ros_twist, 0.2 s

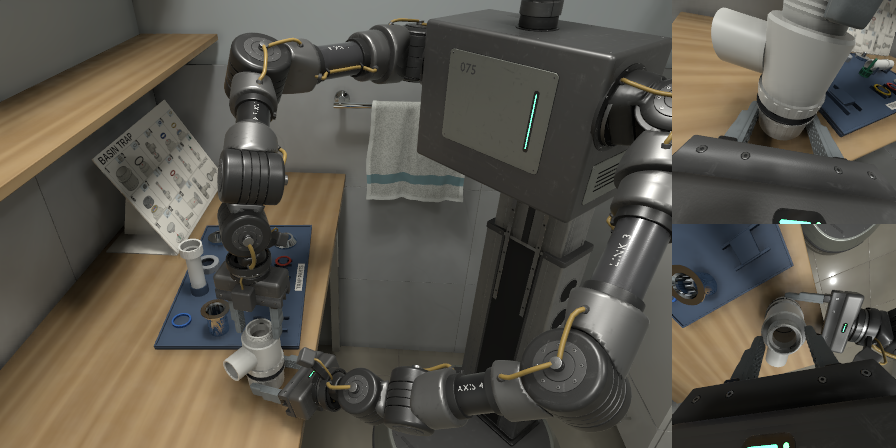R 583 -69 135, 0 0 -100, -65 76 0, 56. L 577 -58 21, 38 -87 -32, -92 -40 0, 65. Base. Camera 815 502 729, -48 -69 -54, -81 58 -2

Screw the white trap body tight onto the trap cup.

right_twist: {linear: {x: 0.001, y: -0.004, z: 0.003}, angular: {x: -0.01, y: -0.01, z: 2.20}}
right_gripper: {position: 0.056}
left_twist: {linear: {x: 0.000, y: 0.000, z: 0.000}, angular: {x: 0.00, y: 0.00, z: 0.00}}
left_gripper: {position: 0.055}
cmd_vel: {linear: {x: 0.000, y: 0.000}, angular: {z: 0.00}}
